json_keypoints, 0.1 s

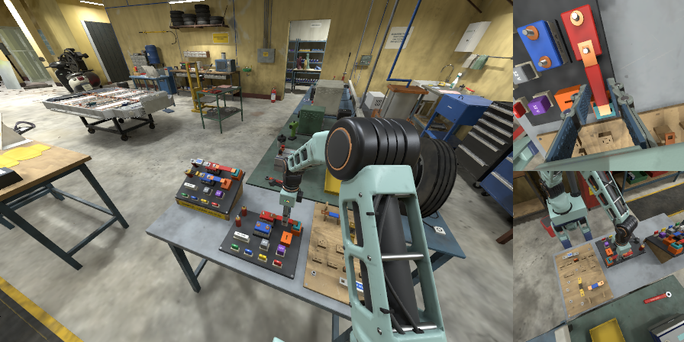R 507 228 69, -1 -1 -100, 100 1 -1, 33. Base. Camera 1 168 691, 75 30 -59, 37 -93 0
{"arm": {"points": [508.5, 230.2, 189.0, 480.8, 228.2, 69.3, 533.8, 228.7, 68.8]}, "base": [0.0, 0.0, 0.000]}

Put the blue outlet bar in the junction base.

{"arm": {"points": [510.7, 224.5, 212.0, 480.6, 223.9, 92.2, 539.7, 224.5, 91.9]}, "base": [0.0, 0.1, 0.000]}
